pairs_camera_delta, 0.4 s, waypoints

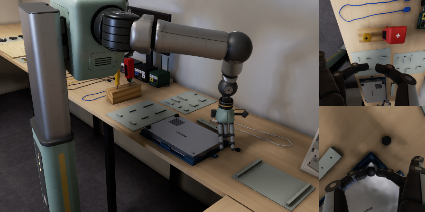R 269 136 1415, -2 91 41, 4 41 -91, 18, tips 0 -20 128, 23 96 135, 0 15 130, -23 95 136. L -181 -248 1700, -2 91 42, 86 -20 47, 12, tips 0 16 129, 23 -103 129, 0 -14 130, -23 -103 129. Base. Camera 1532, 2 -91 -42

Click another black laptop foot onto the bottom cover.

R: position x=+0 y=-5 z=-2 grip=-2 thumb thumb_x=+0 thumb_y=+1 thumb_z=+0 index index_x=+0 index_y=+3 index_z=-3 middle middle_x=+0 middle_y=-1 middle_z=+0 ring ring_x=+0 ring_y=+3 ring_z=-3 | L: position x=+0 y=+0 z=+0 grip=+1 thumb thumb_x=+0 thumb_y=+0 thumb_z=+0 index index_x=+0 index_y=+0 index_z=+0 middle middle_x=+0 middle_y=+0 middle_z=+0 ring ring_x=+0 ring_y=+0 ring_z=+0 | base forward=+0 left=+0 turn_left=+0.0
